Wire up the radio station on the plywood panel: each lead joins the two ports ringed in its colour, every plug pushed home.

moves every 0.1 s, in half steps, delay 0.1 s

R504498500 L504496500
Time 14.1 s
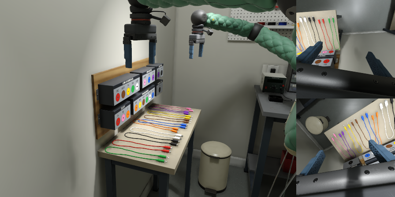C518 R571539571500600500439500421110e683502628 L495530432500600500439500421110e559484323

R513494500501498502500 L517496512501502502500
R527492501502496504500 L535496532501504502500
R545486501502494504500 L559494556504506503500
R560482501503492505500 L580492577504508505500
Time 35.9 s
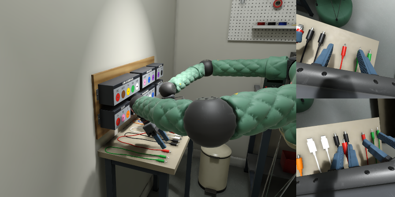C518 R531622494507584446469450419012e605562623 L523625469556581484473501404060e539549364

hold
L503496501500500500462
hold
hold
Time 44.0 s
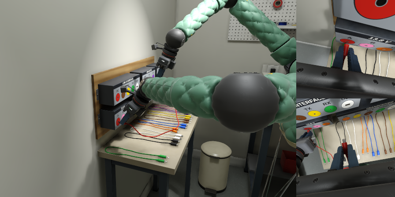C518 R512561508466593513536500593012e616455579 L473601474445581521537500593012e550531347

L485496509
L483496510
hold
hold
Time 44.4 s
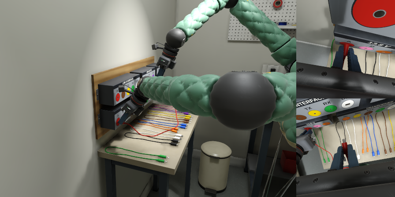C518 R513561508466593514536500593012e616456579 L471601475446582521537500593012e548531349

R503498501
hold
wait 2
L497498504
L501498502502500504511
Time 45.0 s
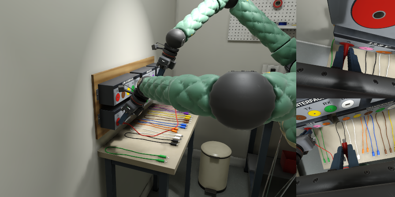C518 R512561508466593513536500593012e616456579 L471601475446582521536501593012e548531349

L503498501
hold
hold
L508490498
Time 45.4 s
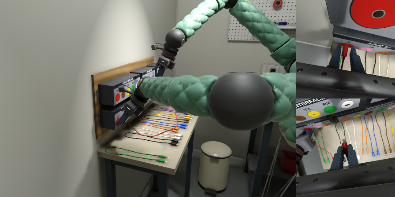C518 R512562508466593513536500593012e616455579 L471601475445581521536500593023e548531349

L521470492
L536448487
L550426483e519476475
L559410479e524474471
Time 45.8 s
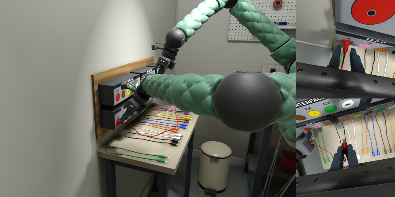C518 R512561508466593513536500593012e617455579 L474596473445581521536500593023e551530345

L562404477e527476468
L564404476e529476467
R496498495 L561410469e530482466
R486500484 L554416455e539488455
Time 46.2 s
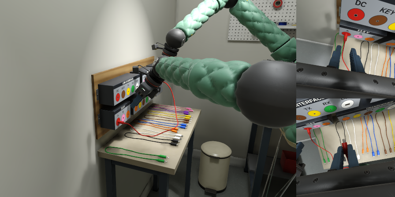C518 R512561508466593513536500593012e617455579 L487577468445580521536500593023e558524337

R471500458 L532434427
R456502435e443530434 L509454403
R446504419 L494470392
R442504415 L487472389
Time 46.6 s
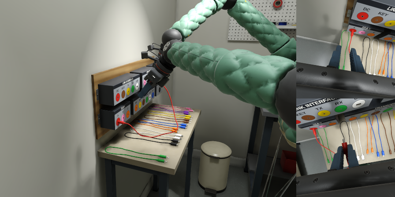C518 R506562500466593513536500593012e610458571 L494563454445581521536500593023e570524324

R441504417 L486476391
R438506421 L487478398
R433514423 L492478409
R434524436 L496482427
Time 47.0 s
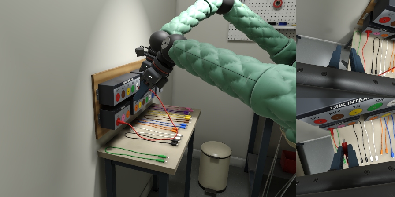C518 R493564480466593514536499593012e599466554 L491558429445581522537500593023e585533310

R451538466 L500486458
R472544493 L504490485
R491526509e473546495 L505494502500500500500
Le500496500
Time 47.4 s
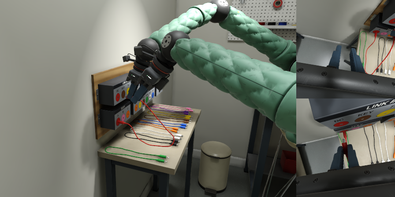C518 R481572471466593514536500593012e591477545 L491556418445581522537500593023e591536306

R504496503
hold
hold
hold
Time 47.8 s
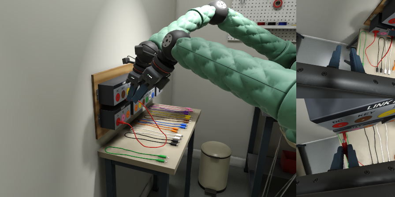C518 R481573472466593513536500593012e590478546 L491556418445581522536500593023e592536305

hold
R504496505 L504494505
R506494504 L505492506
hold
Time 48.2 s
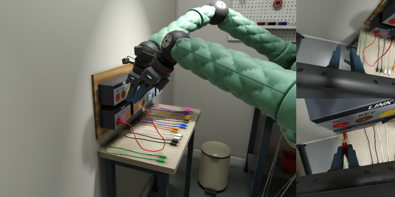C518 R481573472466593513536500593012e590478546 L491556418445581522536500593023e592535305

R503494501
hold
hold
hold
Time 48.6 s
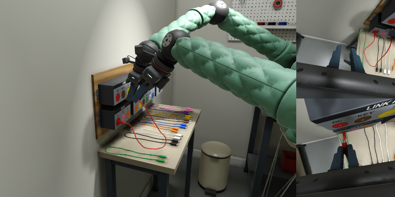C518 R481573472466593513536500593012e590478546 L491556419445581522536500593023e592535306

R490496507
R477496513
R474498515
R477498513
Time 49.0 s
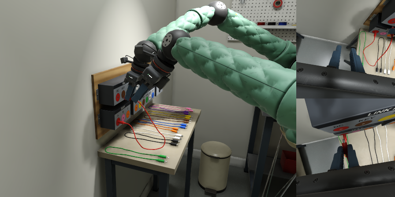C518 R478573473466593513536500593012e589480546 L491556419445581522536500593023e592535306

R482496509501500502500
R486494507
R490496507
R488498508
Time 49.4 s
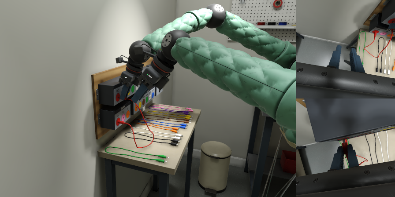C518 R474573475465593514536500593012e587482545 L491556419445581522536500593023e592535306

R486498509
R486498509
R490498507
hold
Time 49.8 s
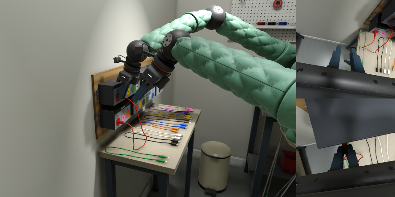C518 R472573476466593514536500593012e586485545 L491556419445581522536500593023e592535306

hold
hold
hold
hold
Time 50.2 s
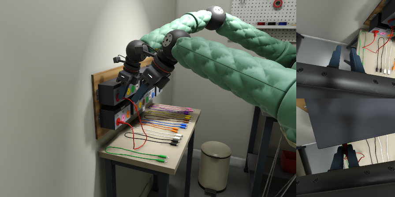C518 R472573476467593514536499593012e586485545 L491556419445581522536500593023e591535306

hold
hold
R498498505
R504498503502500504511
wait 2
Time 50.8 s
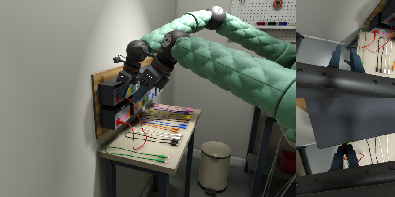C518 R472573476466593514536500593013e586485545 L491556419445581522536500593023e591535306

R506494499
R508488498 L508494498
R516468497 L518494496500510500500
R525446493498496501500 L529496491500522500500
